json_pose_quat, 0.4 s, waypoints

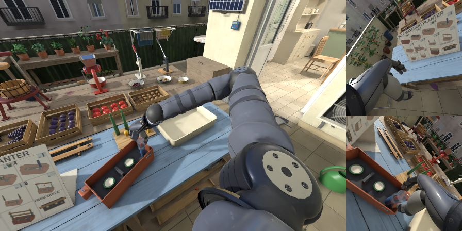R 507 -242 180, 0 0 -100, 96 26 0, 44, tips 15 17 124, 24 76 125, 6 76 125, -10 40 66, -22 39 59. L 392 431 338, 0 0 -100, -100 -10 0, 58, tips 15 -10 125, 23 -83 125, 6 -83 125, -10 -40 66, -22 -39 59. Base. Head -46 40. Camera 109 -61 682, 53 -55 -65, -72 -69 0
{"right": {"position": [0.507, -0.242, 0.180], "rotation": [0.001, 0.607, 0.795, -0.001], "gripper": 0.044, "thumb": [0.015, 0.017, 0.124], "index": [0.024, 0.076, 0.125], "middle": [0.006, 0.076, 0.125], "ring": [-0.010, 0.040, 0.066], "little": [-0.022, 0.039, 0.059]}, "left": {"position": [0.392, 0.431, 0.338], "rotation": [0.001, 0.740, -0.672, 0.000], "gripper": 0.058, "thumb": [0.015, -0.010, 0.125], "index": [0.023, -0.083, 0.125], "middle": [0.006, -0.083, 0.125], "ring": [-0.010, -0.040, 0.066], "little": [-0.022, -0.039, 0.059]}, "base": [0.000, 0.000, 0.000], "head": [-0.803, 0.706]}

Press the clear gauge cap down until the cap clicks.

{"right": {"position": [0.506, -0.242, 0.190], "rotation": [-0.003, 0.607, 0.795, -0.001], "gripper": 0.017, "thumb": [0.015, 0.030, 0.124], "index": [0.024, 0.062, 0.125], "middle": [0.006, 0.063, 0.125], "little": [-0.021, 0.039, 0.059]}, "left": {"rotation": [0.001, 0.741, -0.672, -0.001], "index": [0.024, -0.084, 0.125], "little": [-0.021, -0.039, 0.059]}, "head": [-0.794, 0.707]}
